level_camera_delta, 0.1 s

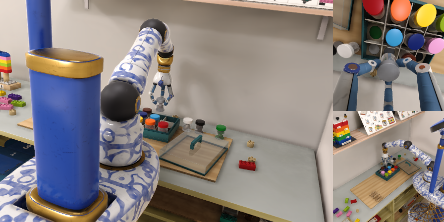R 20 489 1378, 0 100 0, -81 0 59, 38, tips 0 -28 146, 24 14 145, -22 13 146. Base. Camera 625, 3 36 93, 100 -10 0

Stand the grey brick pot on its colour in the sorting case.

R500510500500500500485t500515494i483488491m517489492 B500500500
